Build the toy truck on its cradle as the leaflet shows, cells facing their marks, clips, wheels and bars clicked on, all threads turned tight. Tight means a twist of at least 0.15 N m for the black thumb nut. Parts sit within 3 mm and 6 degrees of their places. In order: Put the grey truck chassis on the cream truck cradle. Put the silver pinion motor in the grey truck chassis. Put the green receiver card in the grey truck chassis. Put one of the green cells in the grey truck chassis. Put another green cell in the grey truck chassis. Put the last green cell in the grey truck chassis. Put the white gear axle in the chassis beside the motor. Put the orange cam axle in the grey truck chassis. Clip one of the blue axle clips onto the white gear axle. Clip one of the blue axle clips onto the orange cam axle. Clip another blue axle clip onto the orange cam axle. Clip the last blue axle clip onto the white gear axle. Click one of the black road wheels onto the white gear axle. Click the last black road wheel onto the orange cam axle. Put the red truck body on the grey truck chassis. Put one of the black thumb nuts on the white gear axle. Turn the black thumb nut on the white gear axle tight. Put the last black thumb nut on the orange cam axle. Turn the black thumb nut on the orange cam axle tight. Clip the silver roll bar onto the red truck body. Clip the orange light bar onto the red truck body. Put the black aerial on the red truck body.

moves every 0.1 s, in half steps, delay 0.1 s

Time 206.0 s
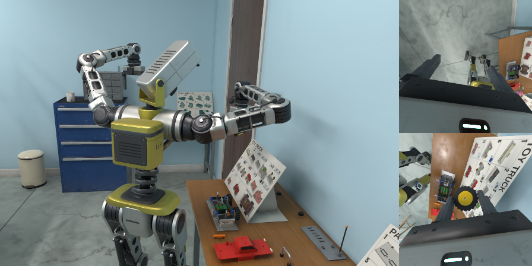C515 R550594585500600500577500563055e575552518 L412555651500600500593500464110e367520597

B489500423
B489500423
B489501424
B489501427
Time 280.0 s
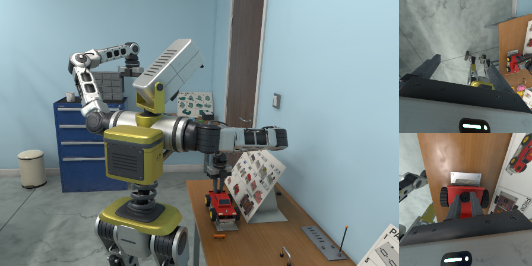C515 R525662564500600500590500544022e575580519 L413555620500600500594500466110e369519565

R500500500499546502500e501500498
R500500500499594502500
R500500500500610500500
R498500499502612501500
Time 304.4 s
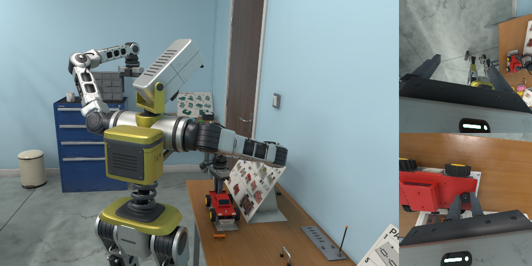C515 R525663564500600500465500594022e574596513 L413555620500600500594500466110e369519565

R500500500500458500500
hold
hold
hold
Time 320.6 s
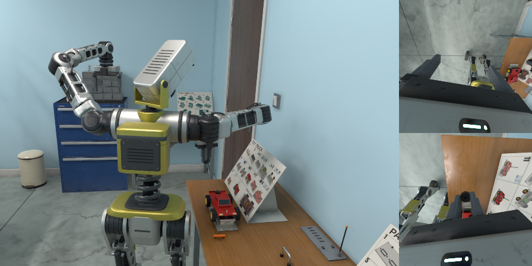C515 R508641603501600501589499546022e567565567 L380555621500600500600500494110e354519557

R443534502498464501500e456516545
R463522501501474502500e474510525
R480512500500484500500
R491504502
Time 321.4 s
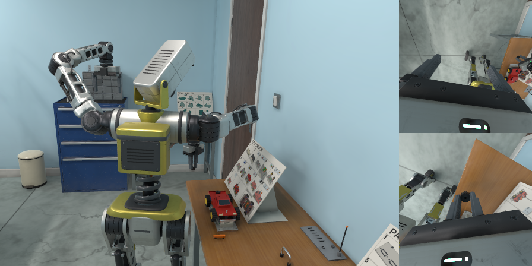C515 R494649604500600501570499571022e556569578 L380555621500600500600500494110e354519557

B498500494
B495500483
B491500471
B488500461
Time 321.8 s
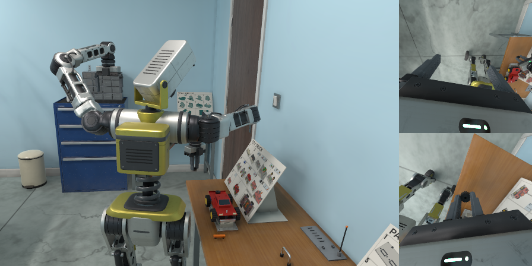C515 R497649601500600501573500569022e558569574 L384555623500600500600500490110e355519558

R502500499 L503500500 B486501451
B484501442
R501500499 B481501435
L501498499 B479501430
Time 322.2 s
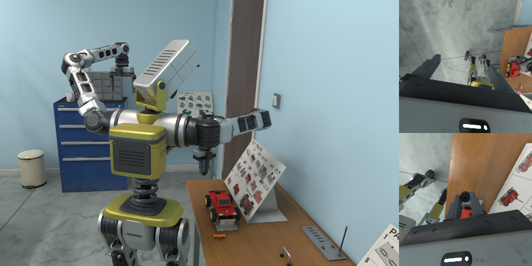C515 R510649586500600501583500556022e565569552 L402555626500600500597500474110e362519566

R501498498 B479502427
B479502425
B478502425
B479501427
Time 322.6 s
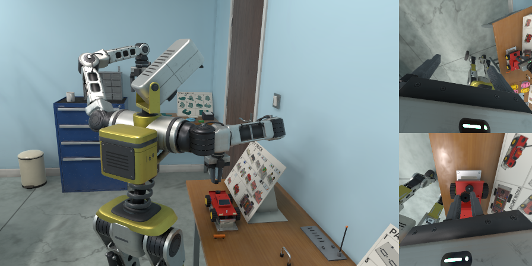C515 R524649561500600501593500536022e570569516 L427555625500600500588500453110e375519576

B480501431
B482501436
B484501444
B486501453
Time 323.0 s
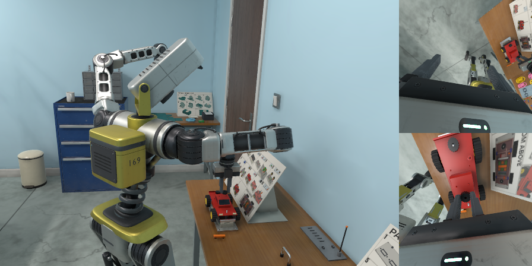C515 R531649536500600501599500516022e566569482 L450555618500600500577500436110e389519582

B489500463
R500500502 B493500473
L500502502 B496500484
R499502504 L497502504
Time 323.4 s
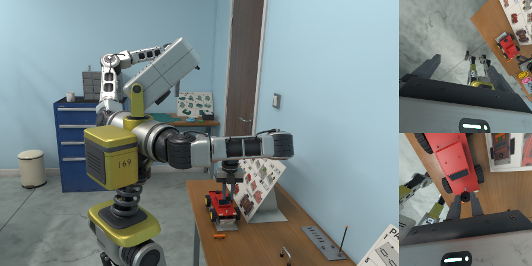C515 R533649524500600501600499505022e561569463 L461555613500600500569500428110e397519584

R498500502
hold
hold
hold
hold
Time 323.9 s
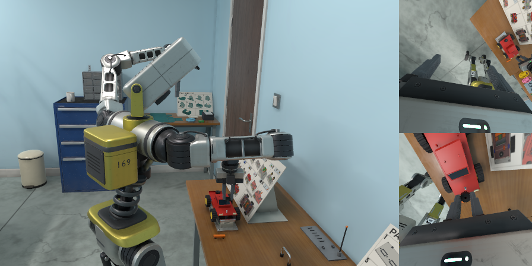C515 R532649524500600500600500505022e561569462 L461555614500600500569500428110e398519584

R500508500
R498516498
R498526498500502500500
R500532498
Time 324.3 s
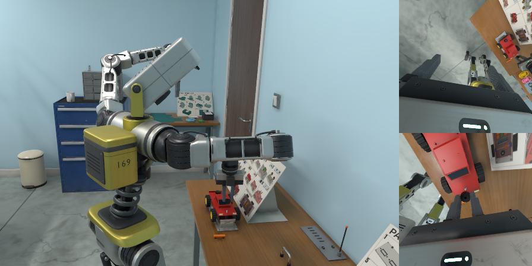C515 R532651523500600500600500505022e561570462 L461555614500600500569500428110e398519584

R500528498
R500518500
R498508500500500502500
hold
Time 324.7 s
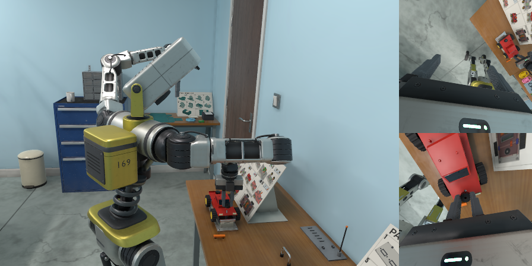C515 R532657523500600500600500504022e561573463 L461555614500600500569500428110e398519584

R500500500
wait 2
R500504500
R500508502
R500510502
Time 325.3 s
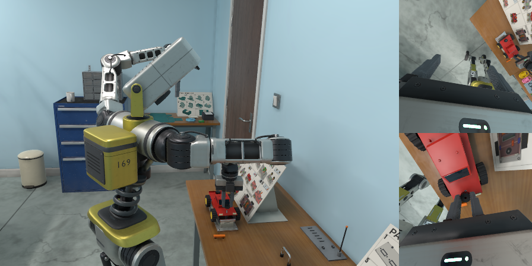C515 R532657523500600500600500504022e561573463 L461555614500600500569500428110e398519584

R502508502
R502506500
R500502500
hold
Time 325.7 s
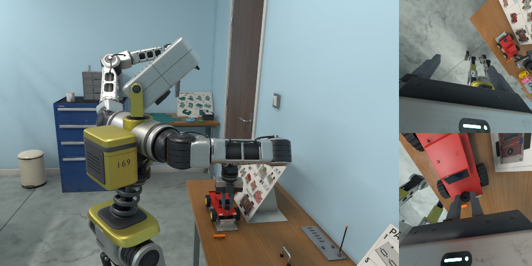C515 R532659523500600500600500504022e561574464 L461555614500600500569500428110e398519584

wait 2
R500502500
R500504500
R500508498
R500510500
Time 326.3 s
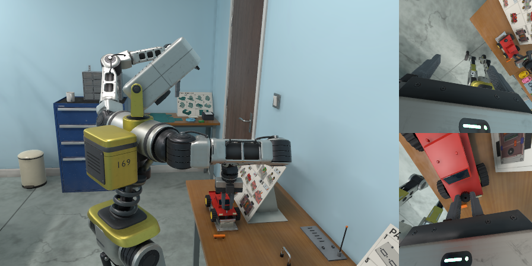C515 R532660523500600500600500504022e561574464 L461555614500600500569500428110e398519584

R500510500
R498508500
R500506500
hold
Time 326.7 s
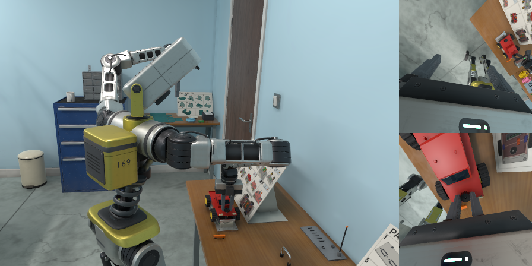C515 R532662523500600500600500504022e560576464 L461555614500600500569500428110e398519584

hold
R500502500500548500500
R500502500500596500500
R500502500500610500500e501506496
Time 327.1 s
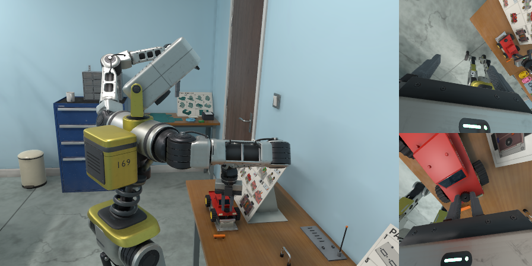C515 R532662523500600500599500489022e560576464 L461555614500600500569500428110e398519584

R500502500500610500500
R500502500500612500500
R500502500500612500500
R500502500500610500500
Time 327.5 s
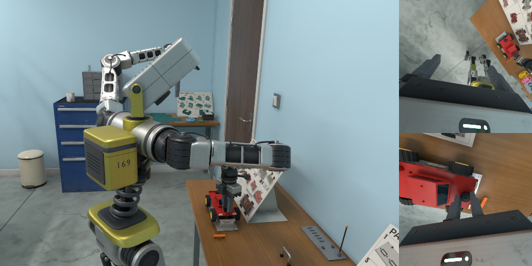C515 R532662523500600500549500413022e561578463 L461555614500600500569500428110e398519584

R500502500500610500500
R500502500500612500500
R500502500500612500500e498510498
R500502502500610500500
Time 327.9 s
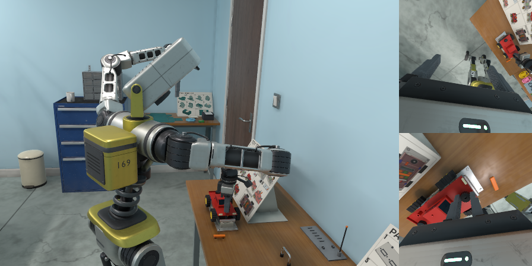C515 R532662523500600500477500403022e560582461 L461555614500600500569500428110e398519584

R500502502500610500500
R500502500500612500500
R500502500500612500500e499512496
R500502502500610500500
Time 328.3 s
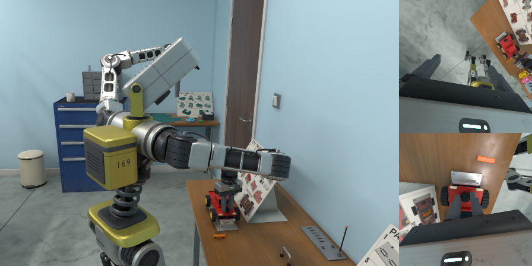C515 R532662523500600500407500463022e560585460 L461555614500600500569500428110e398519584

R500502502500610500500
R500502502500612500500
R500502502500612500500e499510494
R500502500500610500500
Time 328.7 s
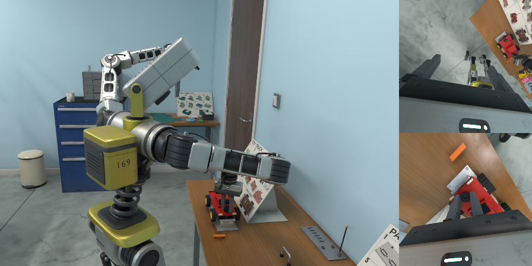C515 R532662523500600500411500546022e560588459 L461555614500600500569500428110e398519584

R500502500500610500500
R500502500500612500500
R500502500500612500500
R500502500500610500500e496512497
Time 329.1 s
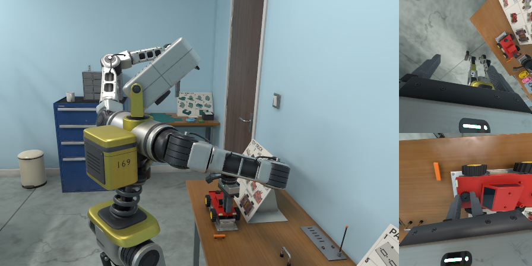C515 R532662523500600500476500597022e559591458 L461555614500600500569500428110e398519584

R500502500500610500500
R500502500500612500500
R500502500500604500500
R500502500498564500500
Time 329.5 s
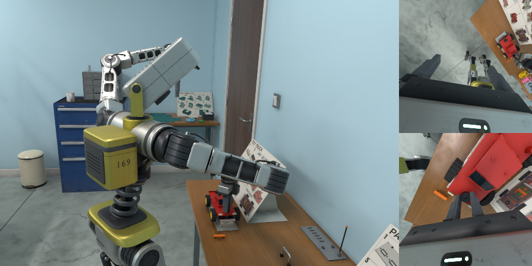C515 R532662523500600500557500582022e558594457 L461555614500600500569500428110e398519584

hold
R500502500500502500500
hold
R500502500500492500510
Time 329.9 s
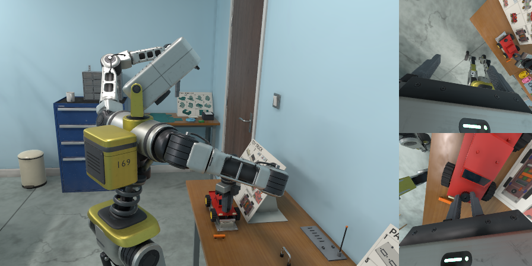C515 R532662523500600500571500570022e558596457 L461555614500600500569500428110e398519584

R500502500500450500500
R500502500500406500500e505482505
R500500500500386500500
R500500500500384500500
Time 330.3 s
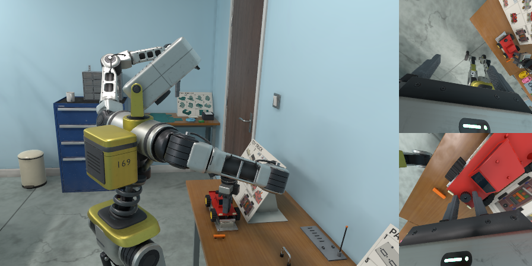C515 R532662523500600500530500595032e558594457 L461555614500600500569500428110e398519584

R500500500500384502500
R500500500500384502500e505480507
R500500500500384500500
R500500500502384500500
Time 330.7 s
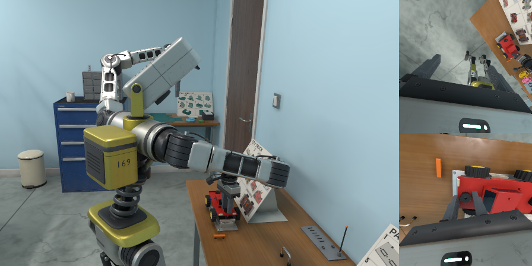C515 R532662523500600500445500583032e559590459 L461555614500600500569500428110e398519584

R500500500502384500500
R500500500500384500500
R500498502500384500500e502482511
R500500500500384500500
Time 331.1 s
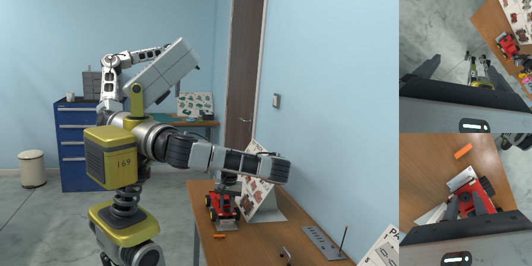C515 R532662523500600500400500509032e560587460 L461555614500600500569500428110e398519584

R500500500500384500500
R500500500500384500500
R500500500500384500500e503480509
R500500500500384502500
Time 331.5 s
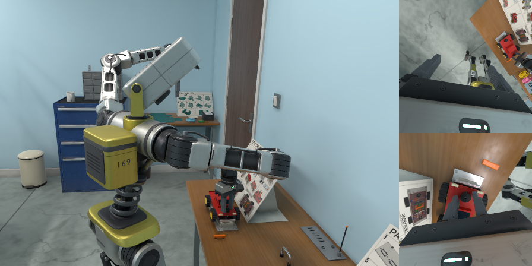C515 R532662523500600500430500429032e560584461 L461555614500600500569500428110e398519584

R500498500500384502500
R500500500500384500500
R500500500500384500500
R500500500500384500500
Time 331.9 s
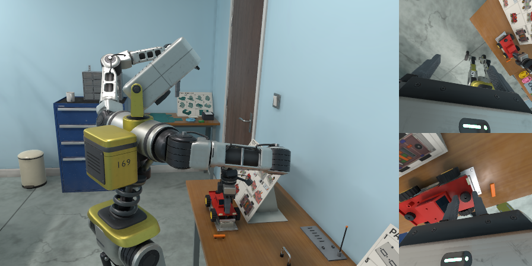C515 R532662523500600500512500401032e560581462 L461555614500600500569500428110e398519584

R500500500500384500500e501482508
R500500500500384500500
R500500502500384500500
R500500500500384500500
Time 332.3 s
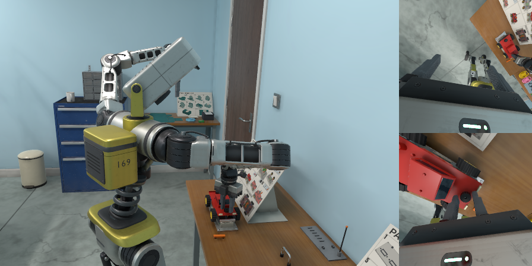C515 R532662523500600500585500447032e560578464 L461555614500600500569500428110e398519584

R500500500500384500500
R500500500500400500483
R500500500500482500500e499494506
R500500500500570500500
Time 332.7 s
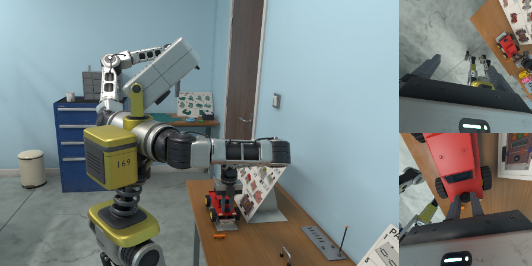C515 R532662523500600500598500518022e560576465 L461555614500600500569500428110e398519584

R500500500500610500500
R500500500500616500500
R500500500500616500500
R500500500500616500500e501506494
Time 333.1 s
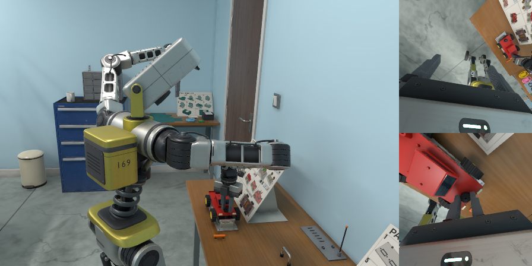C515 R532662523500600500581500441022e560578464 L461555614500600500569500428110e398519584

R500500500500616500500
R500500500500616500500
R500500500500616500500
R500500500500616500500
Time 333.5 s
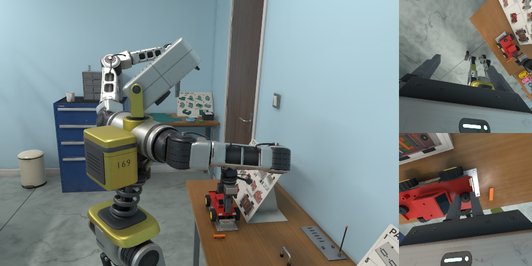C515 R532662523500600500516500401022e560580463 L461555614500600500569500428110e398519584

R500500500500618500500
R500500500500618500500e499510496
R500500500500616500500
R500500502500616500500
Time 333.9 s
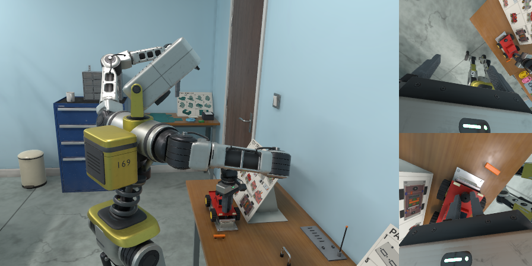C515 R532662523500600500425500434022e560583461 L461555614500600500569500428110e398519584

R500500502500616500500
R500500502500616500500e499510496
R500500502500616500500
R500500502500616500500
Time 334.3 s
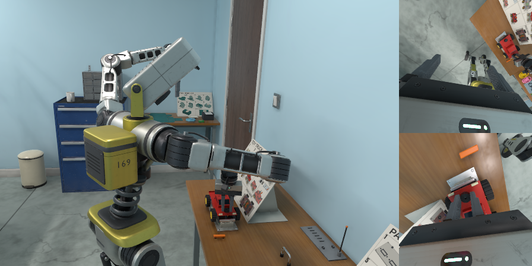C515 R532662523500600500401500516022e560586460 L461555614500600500569500428110e398519584

R500500502500616500500
R502500502500616500500
R502500500500616500500e496512497
R500500500500616498500
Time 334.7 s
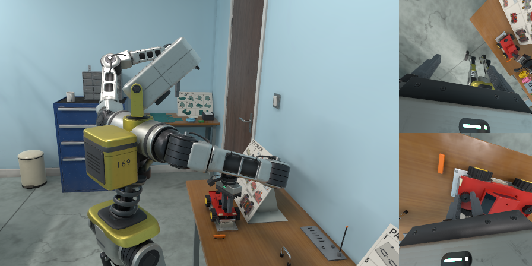C515 R532662523499600500451500587022e559590458 L461555614500600500569500428110e398519584

R500500500500616500500
R500500500500616500500
R500500500498616500500e496514499
R500500500498608500500
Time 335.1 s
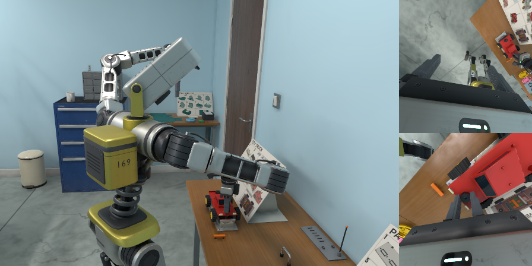C515 R532662523500600500526500597022e558594457 L461555614500600500569500428110e398519584

R500500500500568500500
hold
hold
hold
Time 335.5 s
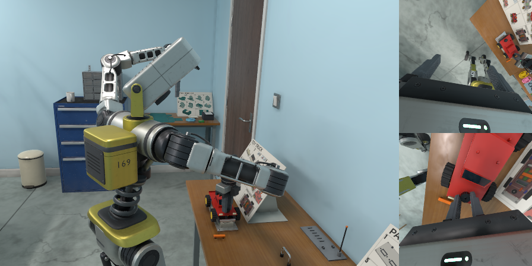C515 R532662523500600500571500571022e558596457 L461555614500600500569500428110e398519584

R500500500500450500510
R500500500500402500500e505482507
R498500500500386500500
R500500500500384500500
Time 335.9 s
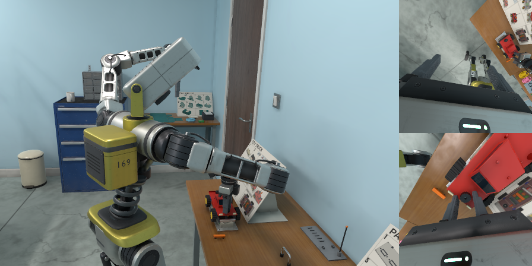C515 R532662523500600500530500595032e558594457 L461555614500600500569500428110e398519584

R500500500500384500500
R500500500500384500500e505480507
R500500500500384500500
R500498500500384500500
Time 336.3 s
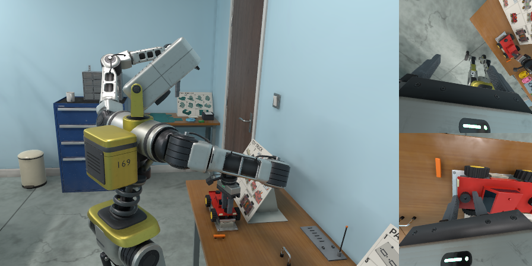C515 R532663523500600500445500583032e559590459 L461555614500600500569500428110e398519584

R500500500500384502500
R500500500500384502500
R500500500500384500500e503482509
R500500500500384500500
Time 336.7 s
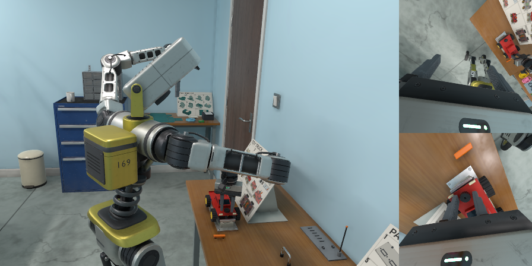C515 R532662523499600500402500521032e560587460 L461555614500600500569500428110e398519584

R500500500500384500500
R500500500500384500500
R500500500502384500500e501484506
R500500500502384500500
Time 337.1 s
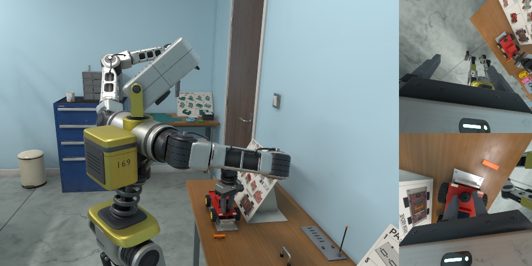C515 R532663523500600500430500429032e560584461 L461555614500600500569500428110e398519584

R500498500500384500500
R500500500498384500500
R500500500500384500500
R500500500500384502500e500482510
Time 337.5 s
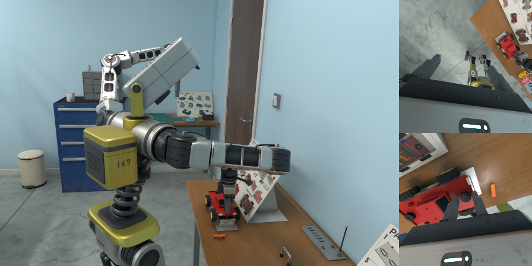C515 R532662523500600500512500401032e560581462 L461555614500600500569500428110e398519584

R500500500500384500500
R500500500500384500500
R500500500500384500500
R500500500500384500500
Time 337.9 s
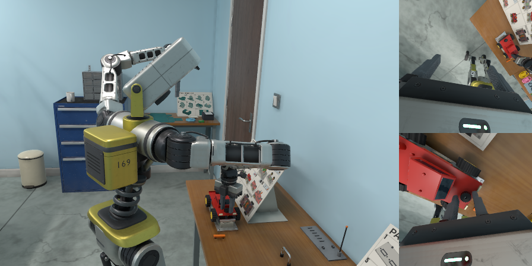C515 R532662523500600500585500447032e560578464 L461555614500600500569500428110e398519584

R500500500500384500500
R500500500500400500483e498486510
R500500500500482500500
R500500500500570500500
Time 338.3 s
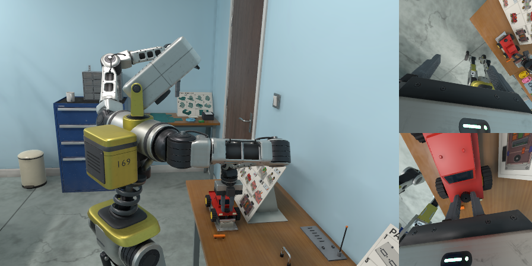C515 R532662523500600500599500517024e560575465 L461555614500600500569500428110e398519584

R500500500500610500500
R500500500500616500500
R500500500500616500500e501508496
R500500500500616500500
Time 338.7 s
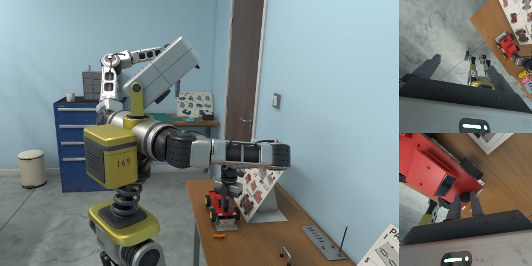C515 R532662523500600500587500451022e560578464 L461555614500600500569500428110e397519584

R500500500500616500500
R500500500500616500500
R500500500500616500500
R500500500500618500500e498510498
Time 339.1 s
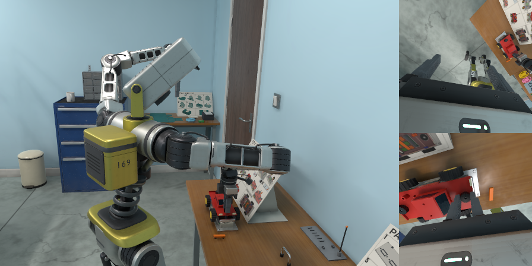C515 R532663523500600500516500401022e560580462 L461555614500600500569500428110e398519584

R500500500500618500500
R500500500500616500500
R500500500500616500500
R500500500500616500500e498510498
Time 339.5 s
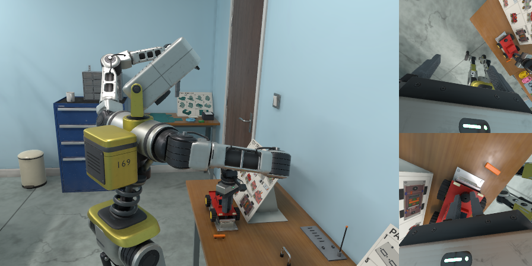C515 R532663523500600500425500434022e560583461 L461555614500600500569500428110e398519584

R500500500500616500500
R500500502500616500500
R500500502500616500500
R500500502500616500500
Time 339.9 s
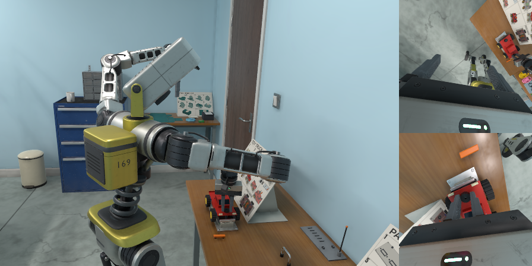C515 R532663523500600500401500516022e560586460 L461555614500600500569500428110e398519584

R500500500500616500500e497514495
R500500500500616500500
R500500500500616500500
R500500500500616500500e497514495
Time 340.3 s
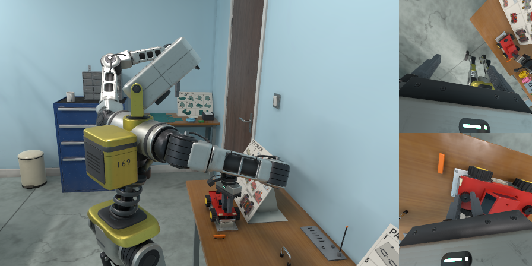C515 R532663523500600500451500587022e559590459 L461555614500600500569500428110e398519584

R500500500500616500500
R500500500500616500500
R500500500500616500500e496512497
R500500500500608500500
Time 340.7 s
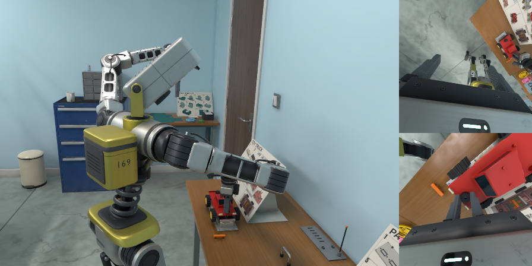C515 R532663523500600500537500593022e558594457 L461555614500600500569500428110e398519584

R500500500500568500500
hold
hold
R500500500500500500500
